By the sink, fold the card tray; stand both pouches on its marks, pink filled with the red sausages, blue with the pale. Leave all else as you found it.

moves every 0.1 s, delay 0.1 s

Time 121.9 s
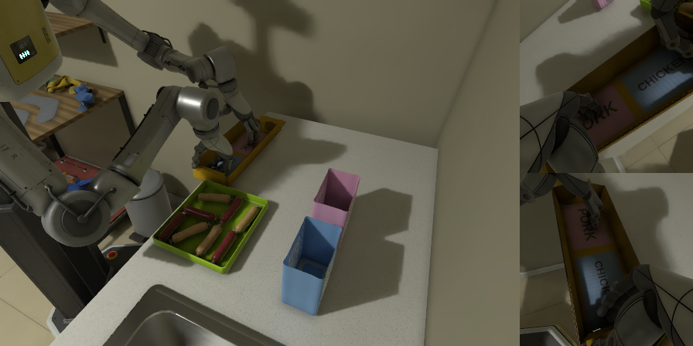C540 R461641427448585505582549530031t514521635i525567634m506570635r490574631e415610349 L476644477468593517416464540104t506529624i525370623m506371623r489369620e406596537

R499510498t502517498m500499500
Rt502519497i500499500
Rt502520497i499498500
Rt502521496i499498499m500499499r499498500
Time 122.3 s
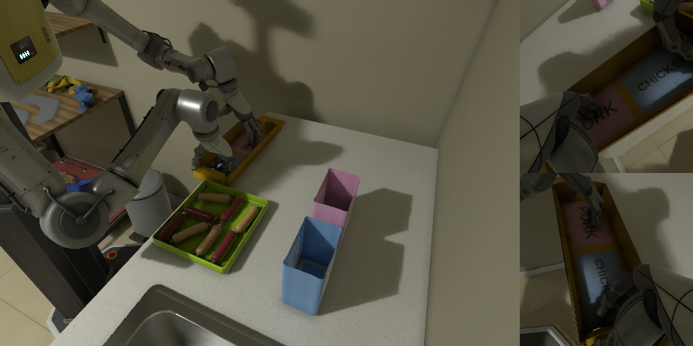C540 R461642426448585505582548530031t514521635i525566634m506569635r490576631e414610349 L476643477468593517416464540104t506529624i525370623m506371624r489369620e406596537

R500506499t503522496i500498499
R500509499t503523495i500498499m500499499
R500510499t503524495m500499500
R501508500t503524495i500498500
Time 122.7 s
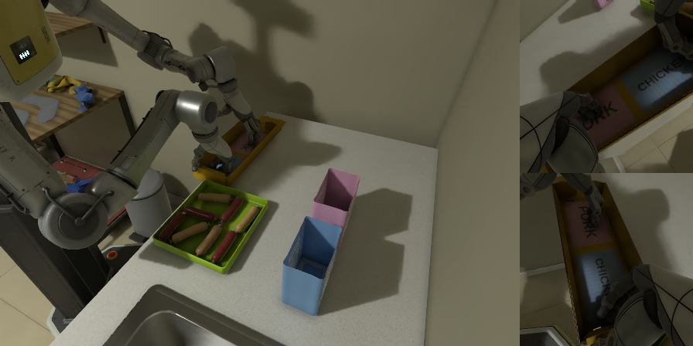C540 R460643426448586505582548531028t514522635i524564633m506568634r490577631e413610348 L476643477468593517416464540104t506529624i525370623m506371623r489369620e406596537

R501506500t503524495m500499500
Rt503524495 Lm499483496
Rt502522495i500501500r498498500
Rt502520496i500502500m500501500
Rt502518496 Lm500483496
R501504500500499501500t502517497i500502501r498498500
R500501499502493501500t502520496i500501500
R499497498503488500500t502522496i500498500m500499500
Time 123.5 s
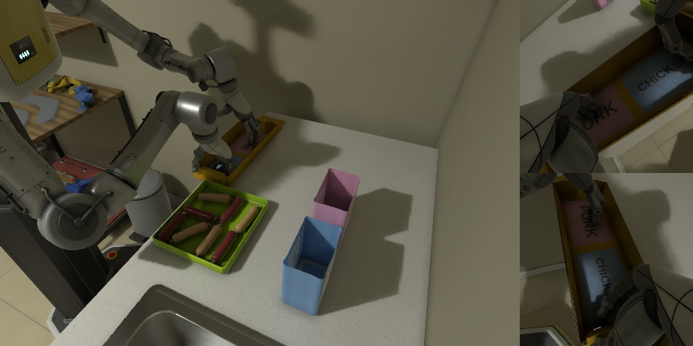C540 R460643426448585504582548532027t514523635i524565634m506568634r490577631e413610348 L476643477468593517416464540104t506529624i525370623m506371624r489369620e406596537

R498493497504484499500t502520496
R499490498504485500500t501514496i499500500m500501500r500497499
R500488500503489503500t500506498i500503500m500501500r500497499
R502488501501498505500t499501499i500504501r500498499
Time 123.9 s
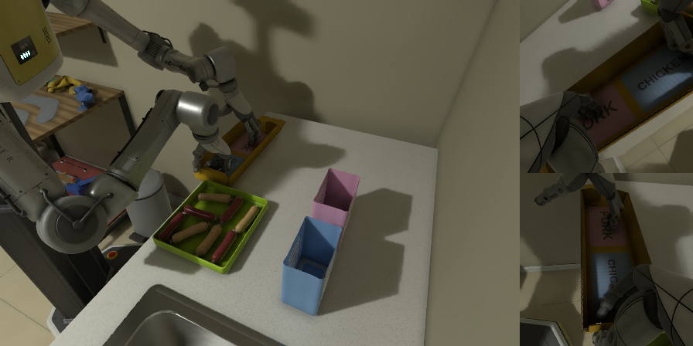C540 R459642425449586499575545549016t516533634i524563634m506568634r488580632e415608344 L476643477468593517416464540104t506529624i525370623m506371623r489369620e406596537

R504491503499508507500t499500500m500499500r500499500
R504496503497515507500i501503501m500500501r500499500
R504499502496518504500t499495501i501504501m500502501r500490500 Lm499484496
R502502501496515501500t499496501r500488499
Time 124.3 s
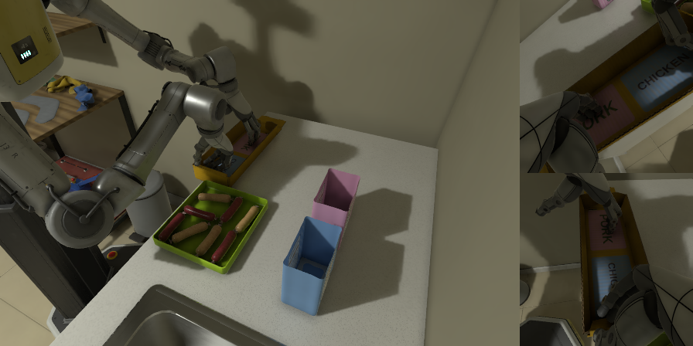C540 R460637426441581502573551546018t516535633i524567635m506569635r489581632e418607347 L476643477468593516416464540104t506529624i525370623m507371623r489369620e406596537

R501503500
Rr500489498
Rr499489498
R500500499500500500500r499489498 L500500499500500500500
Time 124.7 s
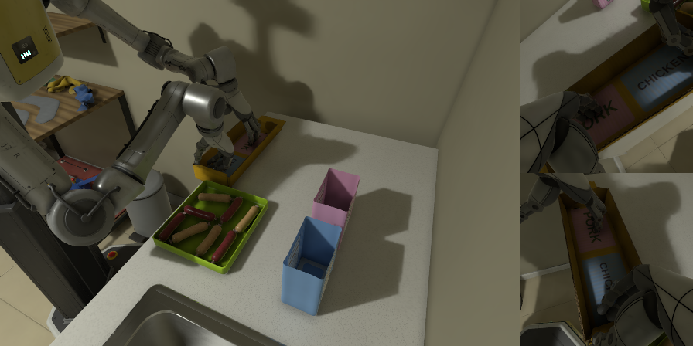C540 R461638427441581507578553534024t515531634i525571635m506571635r489576632e417609349 L476643477468593516416464540104t506529624i525370623m507370623r489369620e406596537

R500500499r499489497
Rr500493498 Lm499497499
Rr500498499 Lm500507503
Rr500501500 Lm500510504
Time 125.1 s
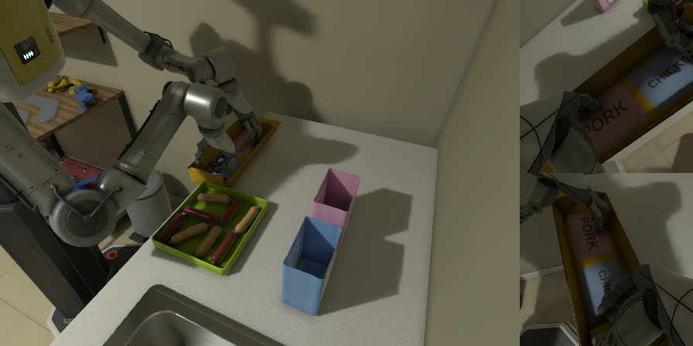C540 R461638427441581507577553534024t515530634i525571635m506571635r488565630e417609349 L477644476470594516415466540104t506529624i525370623m506356620r489369620e405597537

Rr500502500 L498500500m500512504
R498501500r500504501 L498502501501500503500m500512503
R497504500499501500500r500505501 L495507501502500507500t500501499m500510502
R497507499499502500500r500505501 L493510501503500509500m500508502
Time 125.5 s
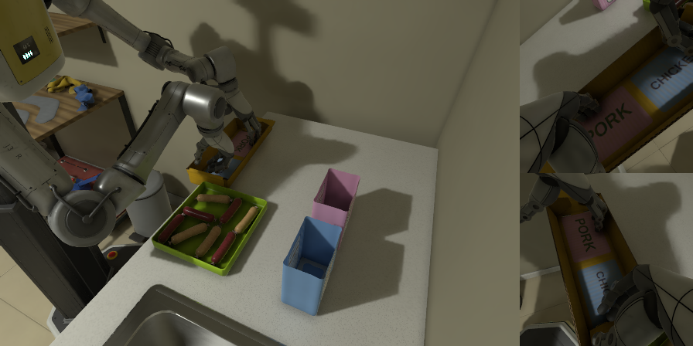C540 R461638427442581507578553534024t515530634i525571635m506571635r488566630e417609349 L476643476468593516416464540104t506529624i525370623m506367623r489369620e406596537

Rr500505501 L492510502503500508500m501508504
R499503499r500505502 L493511502t500499501m501509505
Li501503502
Rr500504502 Lm501508506
